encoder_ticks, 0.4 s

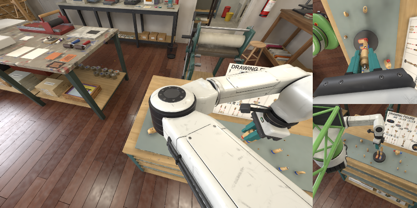R joints -32 76 91 113 -77 -94 23, 681 -172 1012, 0 0 -100, 97 -24 0, 22. Torso joints 508. Base. Camera 518 194 1422, 62 -1 -79, -1 -100 0
1688,2917,3086,3332,1172,978,2307,22,508,0,0,2048

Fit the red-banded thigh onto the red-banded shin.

1691,2915,3086,3328,1175,979,2306,0,508,0,0,2048
